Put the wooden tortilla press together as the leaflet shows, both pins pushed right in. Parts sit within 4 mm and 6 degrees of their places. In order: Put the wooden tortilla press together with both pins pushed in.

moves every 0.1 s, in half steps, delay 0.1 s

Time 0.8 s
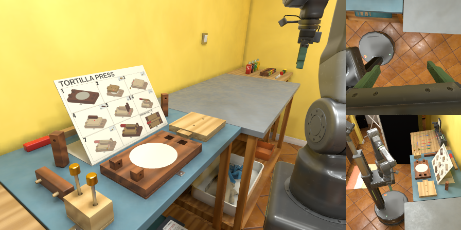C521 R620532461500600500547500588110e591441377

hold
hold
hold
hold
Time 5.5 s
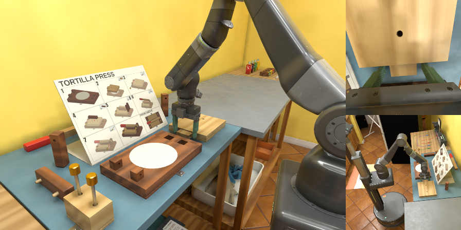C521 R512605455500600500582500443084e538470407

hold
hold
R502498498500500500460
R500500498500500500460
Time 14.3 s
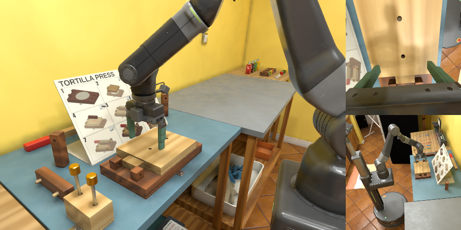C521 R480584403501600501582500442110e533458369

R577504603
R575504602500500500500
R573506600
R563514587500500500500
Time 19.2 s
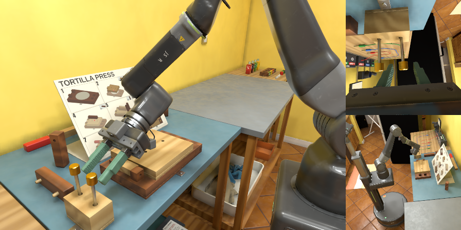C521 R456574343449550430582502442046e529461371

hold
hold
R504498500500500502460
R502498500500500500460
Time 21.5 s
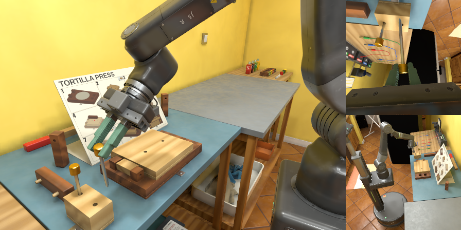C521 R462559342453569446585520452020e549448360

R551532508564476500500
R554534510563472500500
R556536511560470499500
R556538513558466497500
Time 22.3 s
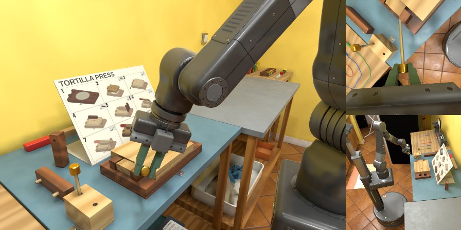C521 R484574346466594502592533522020e558445345

R553540518545456492500
R555542517545454490500
R555546519545452488500
R553552520543452489500
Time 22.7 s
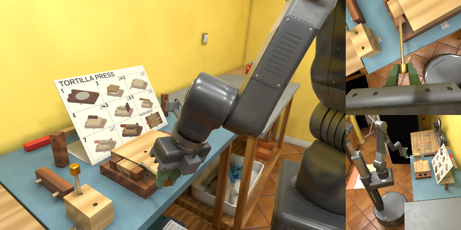C521 R495584350468592523580513558020e553447342

R547556522539454489500
R532552518529464490500
R516544514517476494500
R505526507508488497500
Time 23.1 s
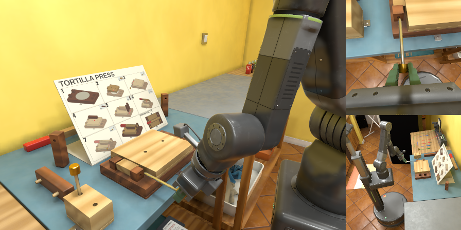C521 R504595354466587536560490580020e539454340

R500510504
hold
hold
hold
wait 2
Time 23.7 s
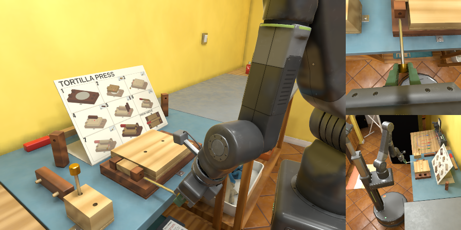C521 R504597354466586537557488581020e534457341

R500498502502500500500
hold
hold
hold
R495498507
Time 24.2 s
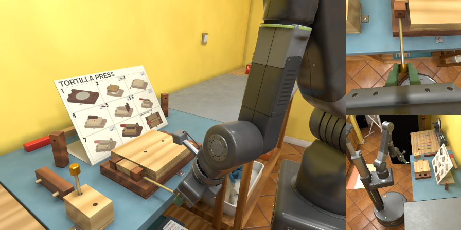C521 R503597355466586538557487581020e534457341

R489498511
R488498514
R487498512
R489498509
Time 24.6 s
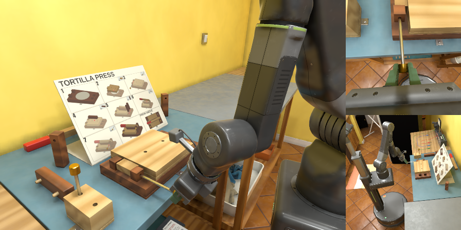C521 R501597357466586538557487581020e533457342

R491500507
R495500505
hold
hold
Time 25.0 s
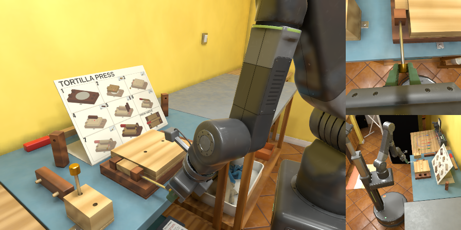C521 R499597358466586538557487581020e533458344

hold
R491498507
R482498514
R474498519
R472498522
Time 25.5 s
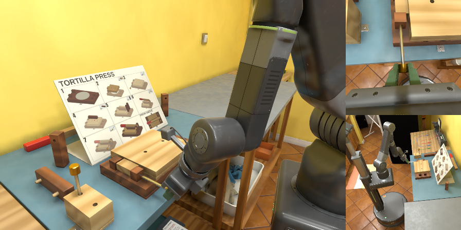C521 R496597360466586538557487581020e532458345

R469498524
R467498526
R471498524
R476498519
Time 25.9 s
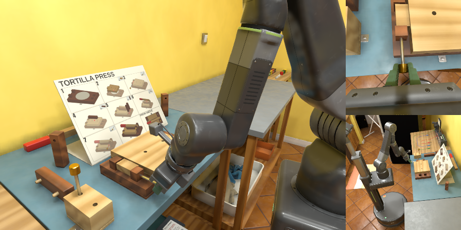C521 R489597365466586538557487581020e530459350

R485498512
hold
R502498500
hold
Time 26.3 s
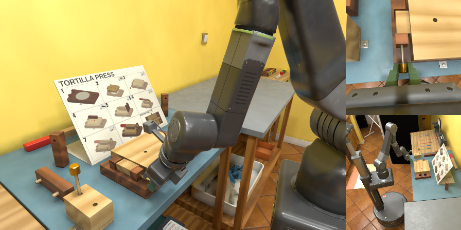C521 R487597367466586538557487581020e529459351

hold
hold
R502500500500500500511
hold
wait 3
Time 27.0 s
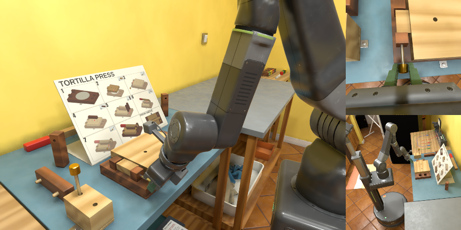C521 R487597367466586538557487581032e529460351

R502498502
R508496497
R519496488
R528496480
R530494480
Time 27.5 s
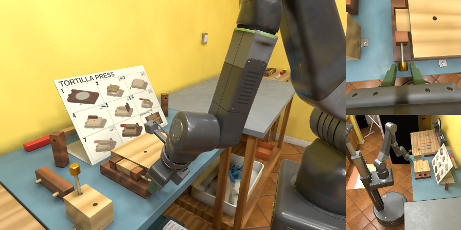C521 R488597366466586538557487581031e530459350

R523496487
R511498495
hold
hold
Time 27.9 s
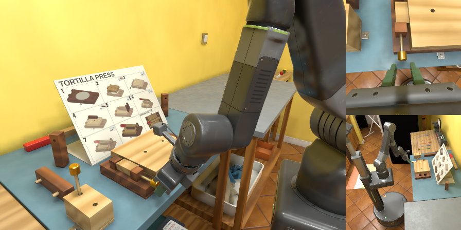C521 R492596363466586538557487581031e532458348

R500500500500500500482
hold
hold
R502498502
hold
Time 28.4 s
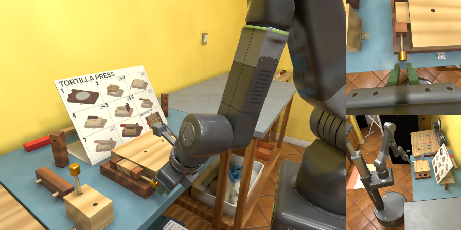C521 R492596362466586538557487581013e532458347

hold
R498500502
R489500509
R480498517
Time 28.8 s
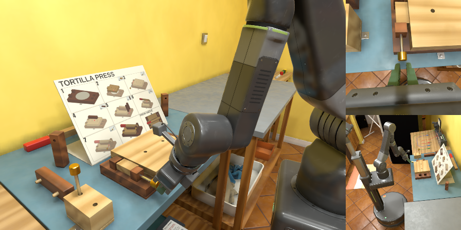C521 R492596363466586538557487581013e532458348

R474498521
R472500522
R470500522
R474498519
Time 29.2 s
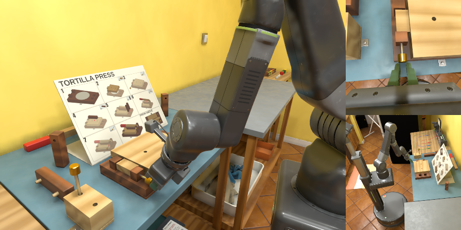C521 R487596367466586538557487581013e530459350

R480498517
R487498512
hold
hold
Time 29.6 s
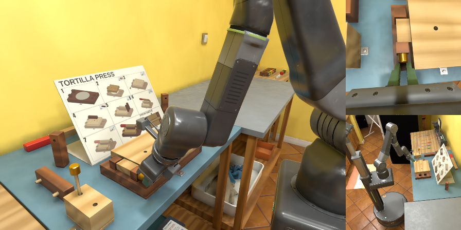C521 R482597370466586538557487581013e529460352

hold
R509484493
R518468484500500500540
R515460488498500496500
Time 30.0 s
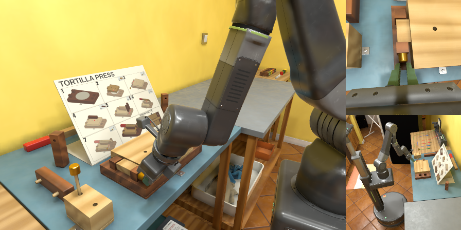C521 R483594369466586538557487581013e530459352

R502460504497502492500
R483468522493502489500
R466476534488504487500
R459478541486504486500
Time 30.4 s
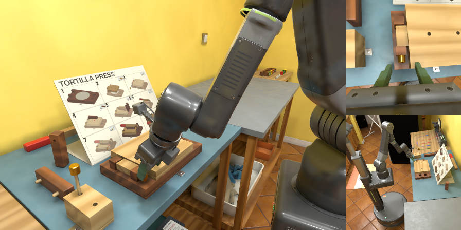C521 R482587371472590534557487581053e538454349

R459480545482504482500
R459480547477502481500
R457482548473502481500
R463484541476500483500
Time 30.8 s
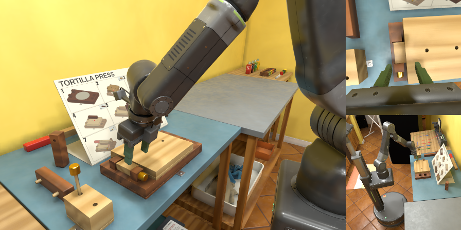C521 R471582382486597518558493581053e536455355

R472490534478498485500
R484492520487498492500
hold
R504498500500500500500
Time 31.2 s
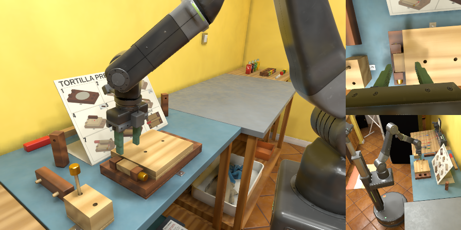C521 R467581386493599508557498582053e533457360

hold
hold
B504505500
B512514500
B521525500
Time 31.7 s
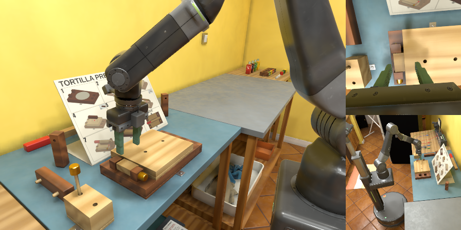C521 R466581386493599508557498582053e530457359

B529535500
B535542500
B539546500
B539547500
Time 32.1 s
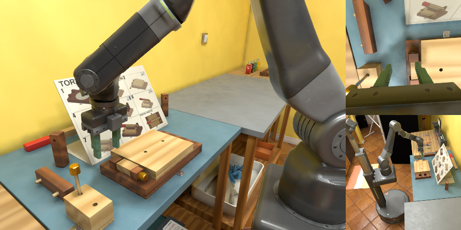C521 R450581379493599508557498582053e516457353

B537545500
B532539500
B525530500
B516520500
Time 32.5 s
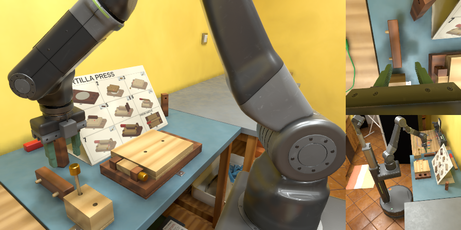C521 R426581370493599508557497582053e493457344

B507509500
hold
hold
hold
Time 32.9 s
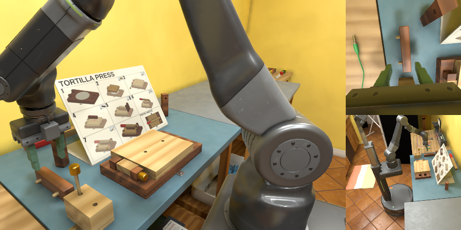C521 R421581367493599508557497582053e487457341

hold
hold
hold
hold
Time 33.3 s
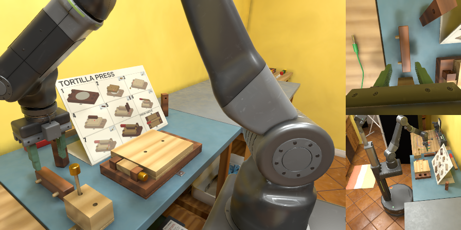C521 R421581367493599508557497582053e487457341

R499508506498500498500
R492520513495500495500
R485532522491500493500
R485536524489502491500
